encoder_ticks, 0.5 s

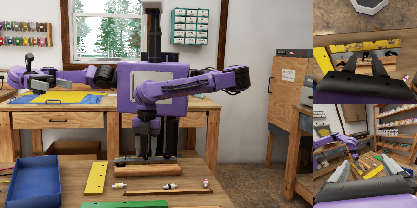R joints 137 93 48 110 153 64 -101, 482 -267 274, 32 95 -7, 95 -31 5, 94. L joints 101 28 77 99 69 97 -138, 479 54 54, 0 0 -100, -2 100 0, 43. Torso joints 650. Camera 1383 243 413, -97 -17 -20, -17 98 2
3608,3106,2593,3297,3794,2776,904,94,3197,2363,2925,3177,2833,3148,474,43,650

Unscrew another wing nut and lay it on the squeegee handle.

3608,3106,2593,3297,3794,2776,903,94,3216,2358,2904,3176,2858,3129,234,43,650
